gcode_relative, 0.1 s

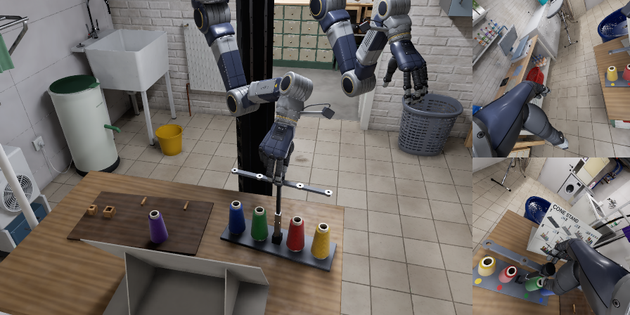R 599 -151 1147, -1 0 -100, 70 -71 -1, 36, tips 15 21 125, 24 71 125, 7 72 125, -10 41 60, -22 40 54. L 514 234 1295, 0 0 -100, -100 0 0, 96, tips 15 12 123, 21 -106 124, 4 -106 125, -13 -107 122, -28 -104 102. Base. Camera 1337 -452 1756, -80 19 -57, 26 96 -4

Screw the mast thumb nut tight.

T1 G91 G1 X0.0 Y0.0 Z0.0 A-0.1 B0.1 C11.4 S35.9
T1 M100 (index) 0.0 1.0 0.0
T1 M100 (little) 0.1 0.1 1.4
T2 G91 G1 X-0.3 Y-0.4 Z0.2
